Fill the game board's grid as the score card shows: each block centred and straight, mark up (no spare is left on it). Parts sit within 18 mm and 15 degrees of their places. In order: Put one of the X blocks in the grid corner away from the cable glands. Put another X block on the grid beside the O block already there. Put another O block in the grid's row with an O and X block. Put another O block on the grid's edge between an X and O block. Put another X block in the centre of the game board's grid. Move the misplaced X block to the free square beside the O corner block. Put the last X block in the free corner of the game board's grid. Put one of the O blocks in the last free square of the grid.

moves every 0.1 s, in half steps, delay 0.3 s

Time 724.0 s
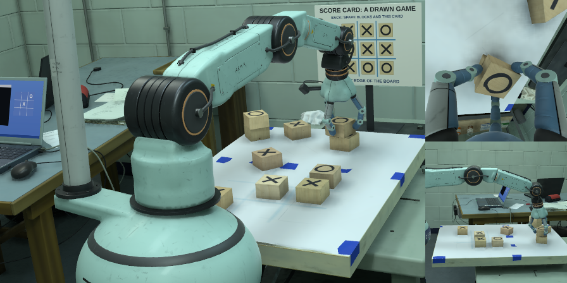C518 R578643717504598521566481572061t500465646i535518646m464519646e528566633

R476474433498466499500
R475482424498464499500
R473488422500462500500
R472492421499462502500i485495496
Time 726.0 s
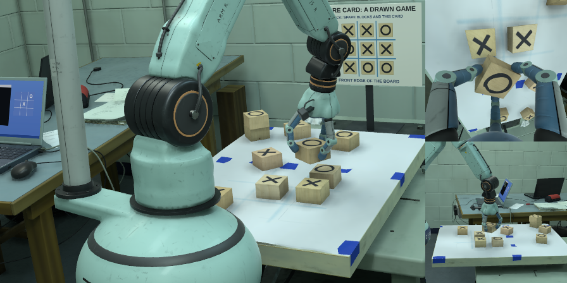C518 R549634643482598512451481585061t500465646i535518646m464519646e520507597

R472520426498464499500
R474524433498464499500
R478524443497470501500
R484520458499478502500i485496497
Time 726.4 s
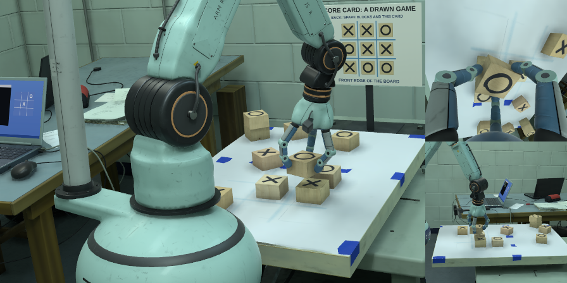C518 R543636626479598506429481568061t500465646i535518646m464519646e519503592

R488514470500484500500
R494506483498490499500
Rm516495497
R500500500
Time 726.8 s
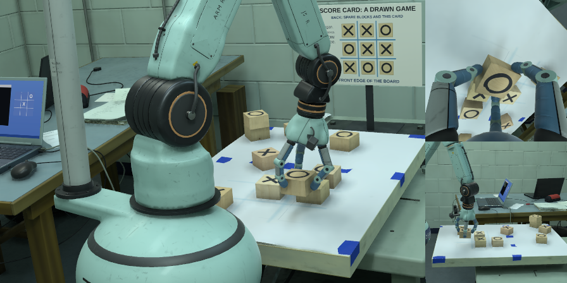C518 R538641613478598501416480550061t500465646i535518646m464519646e520503590

hold
R500500500
R498504499m516496496
R497512497
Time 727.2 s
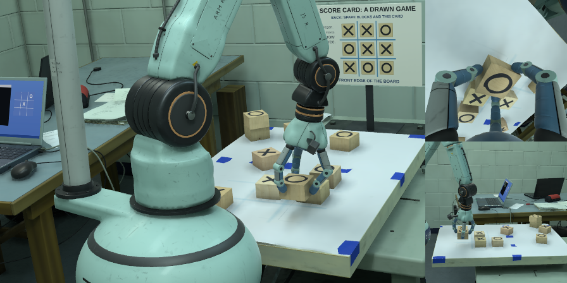C518 R537642611478598500414481547061t500465646i535519646m464519646e520503590

R497524497
R499536497
R499542497
R500536500
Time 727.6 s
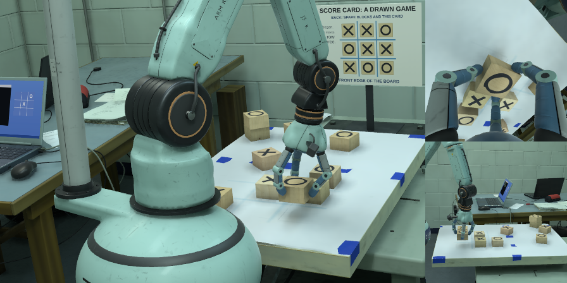C518 R536644611478598499414481547061t500465646i535519646m464519646e521503590

R500526500
R500518500
R500510500
hold
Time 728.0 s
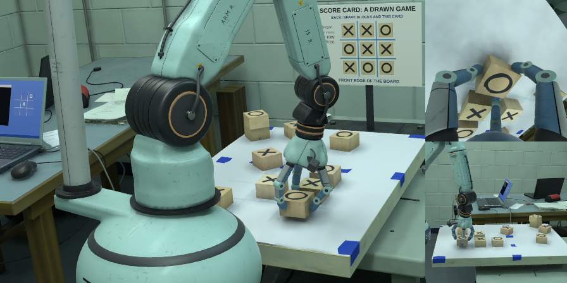C518 R536652610478598499414481547061t500465646i535519646m464519646e526509594

hold
Rt500504499i488497498m512497498
Rt500501500i496499500m504499500
Rt500499500i501500500m499501500
Rt500497500i503501500m497501500
Rt500495500i504503500m496502500
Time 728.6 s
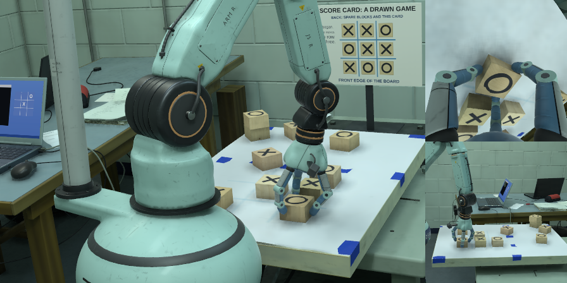C518 R536654610478598500414481547062t500465646i536519647m464520646e528511596

Rt500486501i510507500m490507500
Ri506505500m494505500
Rm497503500
hold
hold
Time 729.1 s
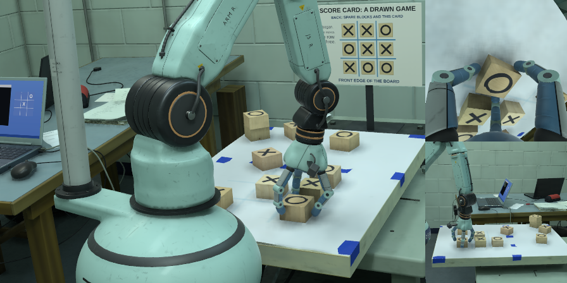C518 R536654610478598500414481547075t500458646i541522647m458523647e528511596

R500498500
R500486500t500499500
R500470500
R500446500500502500500
R500426506499506502500
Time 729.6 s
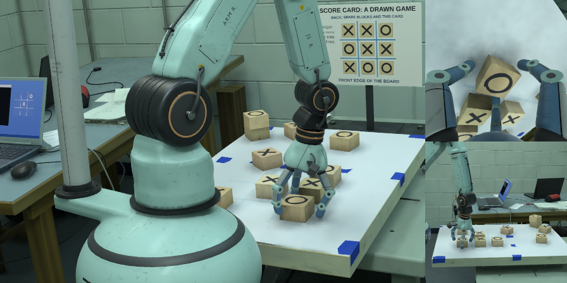C518 R536654610478598500414481547086t500450647i544525647m455526647e528511595

R497422531499518504500
R495430560496530505500
R493446583495536507500
R491464595497538509500
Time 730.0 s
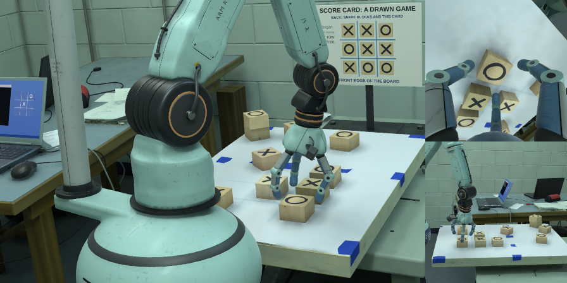C518 R536642611478598500415481549086t500449647i544525647m455526647e520503590

R488480600498538510500
R489488605499538508500
R489496605499538508500
R488500602501536509500
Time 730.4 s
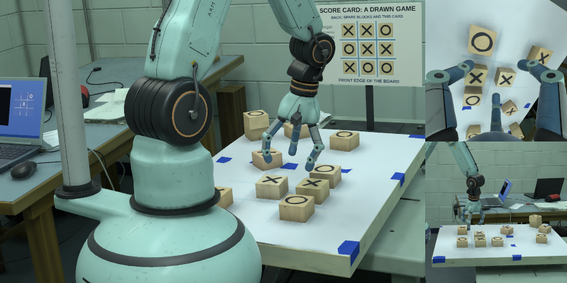C518 R534630627475597503430480569086t500449647i544525647m455526647e514500591

R490502603502538507500
R490504603502538507500
R489504605504538508500
R489502605504538508500
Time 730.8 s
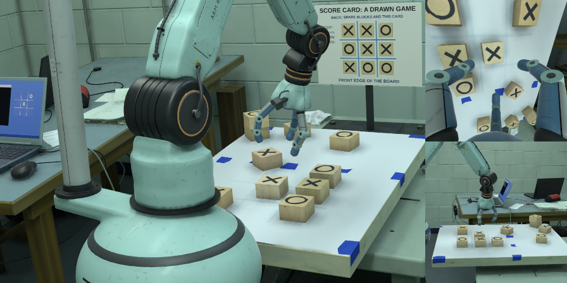C518 R532628650471595509454477586086t500449647i544525647m455526647e514505600

R489502605505538508500
R488502602505538508500
R488504602505538508500
R489504605506538507500
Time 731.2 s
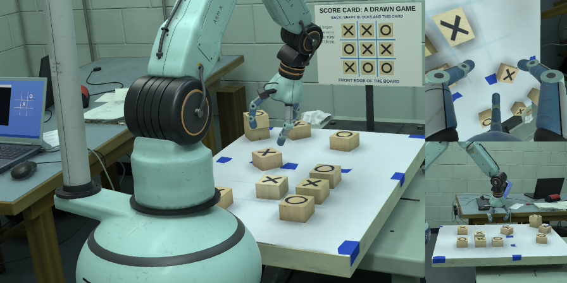C518 R530628673469593518481476595086t500449647i544525647m455526647e514511609

R490504603506538507500
R488502602506538507500
R488502602507538505500
R488502602507538505500
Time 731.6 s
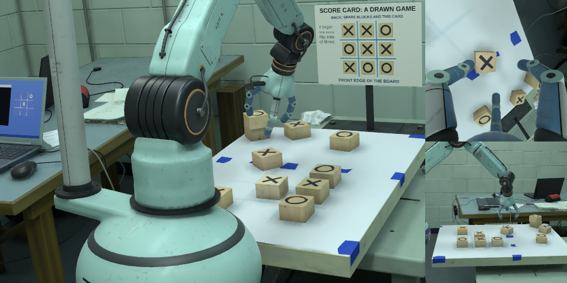C518 R527628696471591529510473596086t500449647i544525647m455526647e513519618

R487502604509538505500
R488504607509538503500
R489504605509538503500
R488504602509538503500
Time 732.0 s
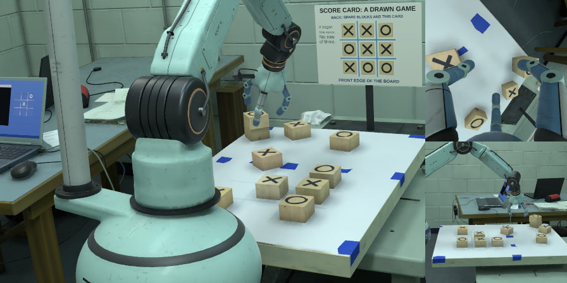C518 R525628718476589539537471588086t500449647i544525647m455526647e510527626

R488502589508534503500
R491502576508528501500
R494502557506520500500
R495504537504512500500
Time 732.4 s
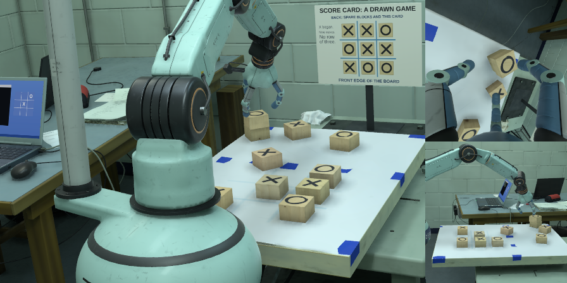C518 R522628741486586549562469572086t500449647i544525647m455526647e506540636

R498502518504506500500
hold
hold
hold
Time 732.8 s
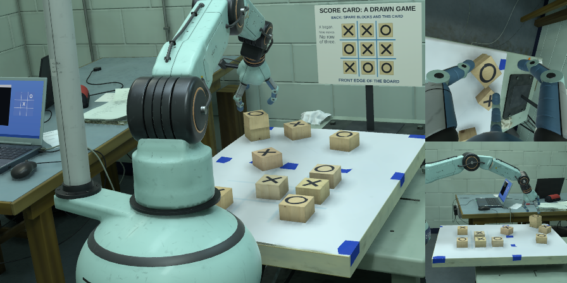C518 R521628754493585553572468561086t500449647i544525647m455526647e503551641

R501504509
R503508516
R502526518499500502500
R502540518
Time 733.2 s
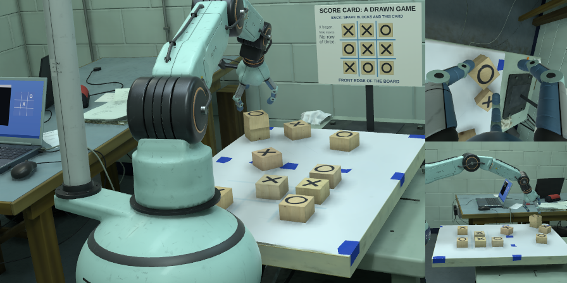C518 R521628755494584554573467560086t500449647i544525647m455526647e502551641

R500544511
R501540503
R500528500
R500518500
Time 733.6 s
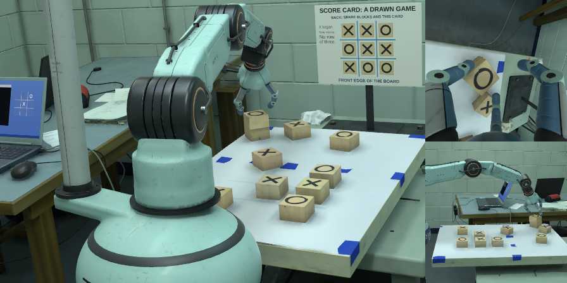C518 R521633758493584554573468560086t500449647i544525647m455526647e503561643

R500508500
hold
hold
hold
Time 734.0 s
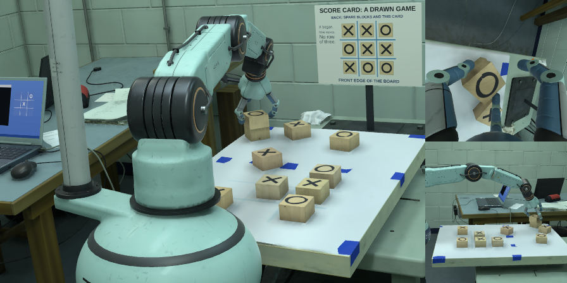C518 R521640759493584554573467560086t500449647i544525647m455526647e503566644

Rt500512500i490495500m510494500
hold
Rt500512500i490494500m510494500
Rt500509500i489494500m503498500
Rt500503499i498499499m503498499
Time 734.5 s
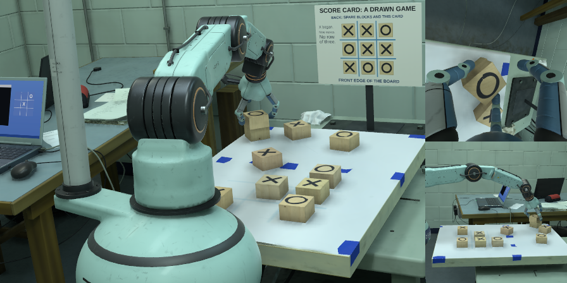C518 R521640759493584554573467560081t500452647i542524647m457524647e503566644

Rt500505498i495497498m509493498
Rt500509497i492495497m515489496
Rt500512497i490494497m515489496
R500492500t500514497i491495498m515487496
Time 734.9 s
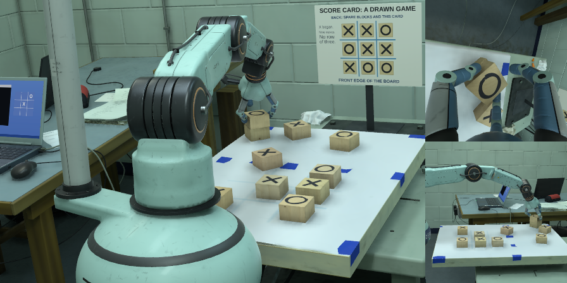C518 R521640759493584554573467560063t500461648i530518647m462523647e503566644

R500480500i495497498m513486496
R500468483500496500500m511485496
R497464456500490500500m511484496
R495464428500486500500
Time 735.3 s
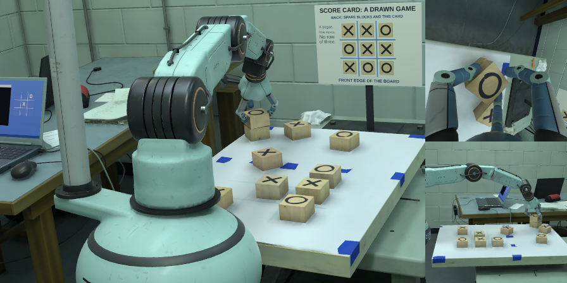C518 R521640759493584554573467560053t500461647i522512644m467524646e503565644

R494474406500482500500m511483496
R494484395498482499500
R493490391497482501500i500500501m510482496
R492494395497480501500
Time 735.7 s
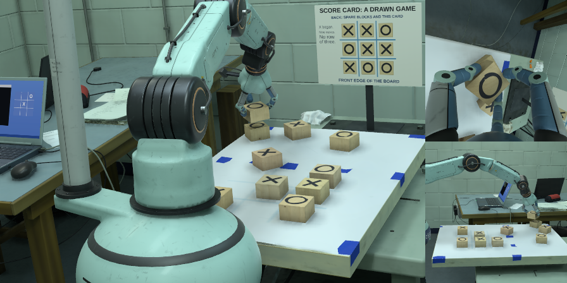C518 R521633750490583554569467564051t500462647i519511642m468524646e504548639

R493498393497480501500
R492500395497480501500
R493500393497480501500
R493500393498480499500
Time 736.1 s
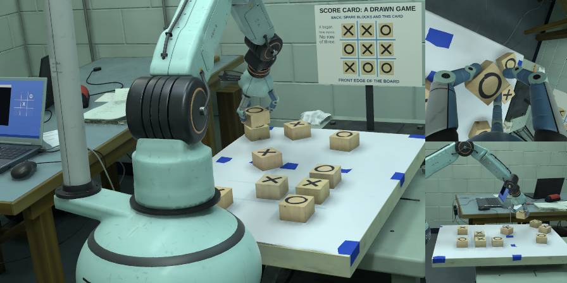C518 R519630727483583553560466573052t500461647i519511643m467523647e506527628

R493500393498480499500
R492502395497480501500
R491502392497480501500
R492500395497480501500
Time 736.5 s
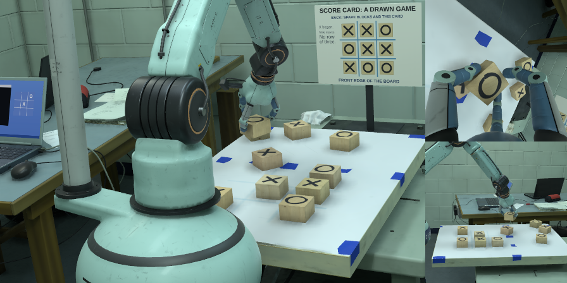C518 R517630703476583550549466581052t500461647i519511643m466523647e508516618

R492500395497478501500m510482496
R492500395499480502500
R492500395499480502500
R492502395497480501500
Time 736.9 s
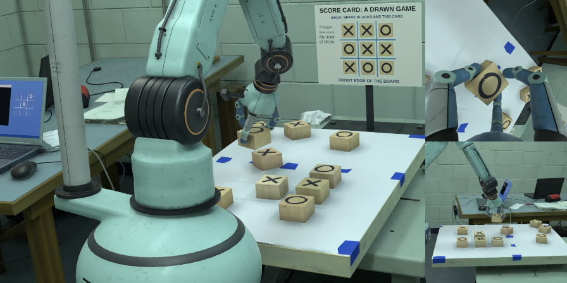C518 R515630680469584545537466587052t500461647i519511643m466523647e509508608

R492506395497480501500
R492512395497480501500
R493520399497480501500
R494526408497480501500
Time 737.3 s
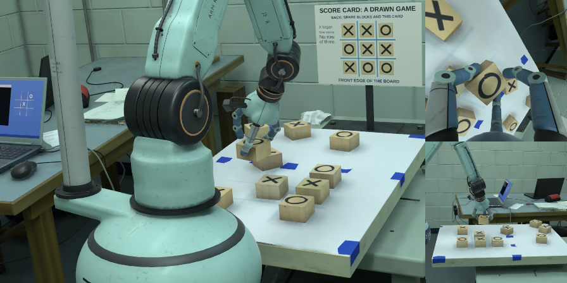C518 R513630657463583541524466591052t500461647i519511643m465522647e511502598

R493528421500484500500
R494526440500488500500
R497520461497490501500
R500512477
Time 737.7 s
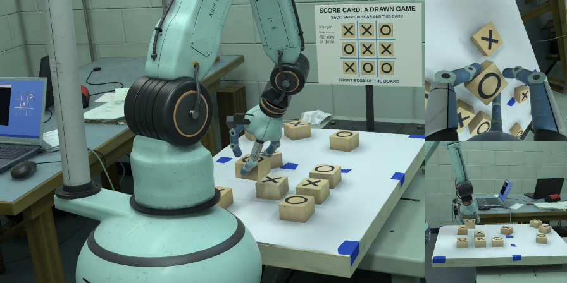C518 R511634634457583535511467594052t500461647i519511643m465522647e515501592

R499504491
hold
hold
hold
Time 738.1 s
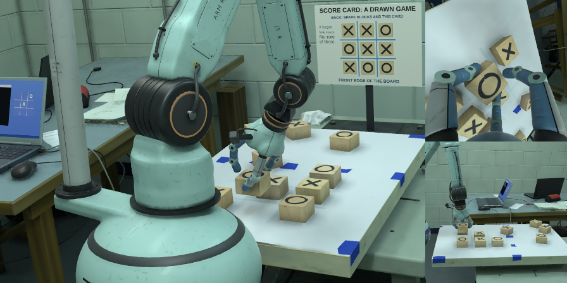C518 R510638624455583532505467594052t500461647i519511643m465522647e520503591

R503508499
R501520496
R501532498
R501542498
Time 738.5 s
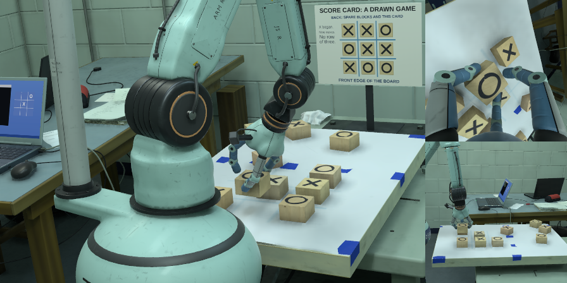C518 R510638624455583531505467594052t500461647i519511643m465522647e520503591

R500540500
R500532500
R500522500
R500514500
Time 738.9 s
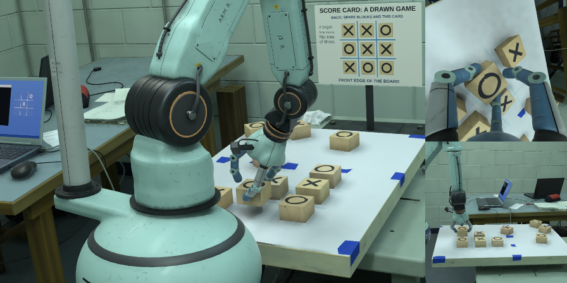C518 R510645624454583531505467594052t500461647i519511643m465522647e525508595

hold
hold
hold
R500502500t500510498m509487497
